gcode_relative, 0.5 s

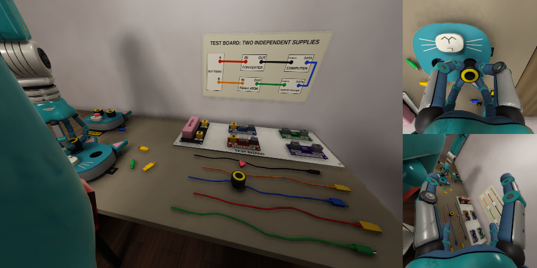R 288 -111 453, 1 98 -18, 99 -4 -11, 126, tips 0 -73 123, 72 0 123, 0 72 123, -72 0 123. L 95 569 82, 0 1 -100, -98 20 0, 30, tips 0 22 123, 22 0 123, 0 -22 123, -22 0 122. Base. Head 46 31. Camera 138 65 309, 60 61 -52, 72 -70 0

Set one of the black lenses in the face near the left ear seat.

T2 G91 G1 X-0.1 Y-0.3 Z-11.3 A0.0 B0.0 C-3.5 S15.6
T2 M100 (middle) -1.0 0.0 0.0
